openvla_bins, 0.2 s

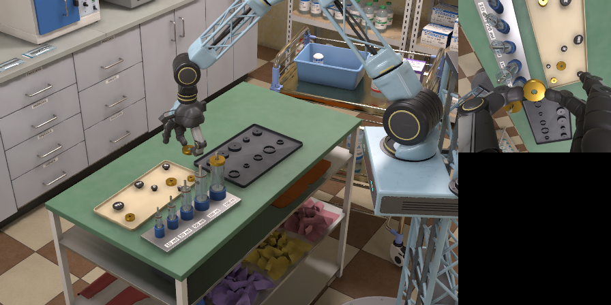R -129 -13 2079, -1 84 54, -57 -44 69, 36, tips 0 -31 159, 30 95 176, 0 28 160, -30 101 174. Camera 1300, 0 -85 -53

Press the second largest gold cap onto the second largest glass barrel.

149 126 101 129 108 116 36 128 128 128 128 128 128 128 128 128 128 128 128
